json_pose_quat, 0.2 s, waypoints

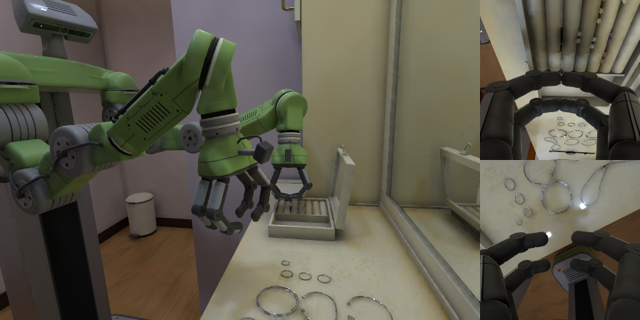R 638 -266 122, 12 4 -99, -50 -86 -9, 24, tips 18 -20 130, 18 20 131, -18 20 130, -18 -20 130. L 692 17 59, 0 -24 -97, 100 2 0, 0, tips 18 7 130, 18 -6 130, -18 -6 130, -18 6 130. Camera 752 -654 311, -26 94 -20, 96 26 -5
{"right": {"position": [0.638, -0.266, 0.122], "rotation": [0.034, -0.963, 0.261, -0.054], "gripper": 0.024, "thumb": [0.018, -0.020, 0.130], "index": [0.018, 0.020, 0.131], "middle": [-0.018, 0.020, 0.130], "ring": [-0.018, -0.020, 0.130]}, "left": {"position": [0.692, 0.017, 0.059], "rotation": [0.085, 0.695, 0.709, -0.085], "gripper": 0.000, "thumb": [0.018, 0.007, 0.130], "index": [0.018, -0.006, 0.130], "middle": [-0.018, -0.006, 0.130], "ring": [-0.018, 0.006, 0.130]}}

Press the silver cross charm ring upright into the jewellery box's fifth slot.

{"right": {"position": [0.637, -0.266, 0.122], "index": [0.018, 0.021, 0.131]}, "left": {"position": [0.692, 0.017, 0.051], "rotation": [0.086, 0.693, 0.710, -0.085], "thumb": [0.018, 0.004, 0.128], "index": [0.018, 0.001, 0.126], "middle": [-0.018, 0.001, 0.126], "ring": [-0.018, -0.001, 0.126]}}
